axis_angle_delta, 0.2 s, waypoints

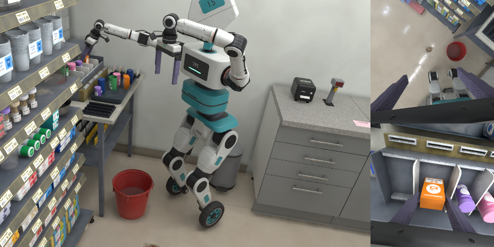R 445 -796 176, 29 -29 -91, 71 70 0, 67. L 428 107 381, 0 0 -100, 0 -100 0, 128. Base. Camera 1307 1252 952, -59 -64 -49, -78 62 12

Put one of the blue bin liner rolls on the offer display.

right position: 0.0 0.0 0.8; rotation: 0.67 -0.65 0.36 0.1
left position: 0.0 0.0 0.0
base: 0.0 0.0 0.0
